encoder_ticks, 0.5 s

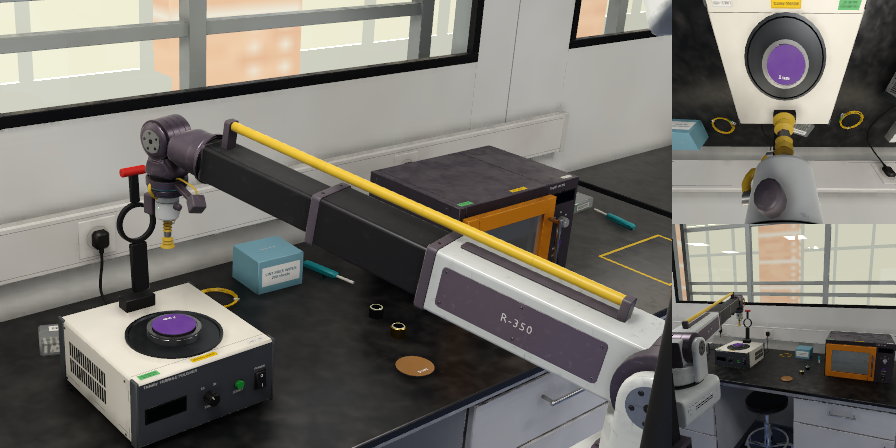R joints -15 98 178 203 0 -98 1, 874 217 288, 0 0 -100, -24 97 0, 40. Torso joints 663. Camera -461 1000 954, 70 -61 -37, -64 -77 6
1880,3162,178,203,2048,934,2057,40,663

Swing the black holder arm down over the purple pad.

1893,3229,215,239,2048,866,2043,40,663
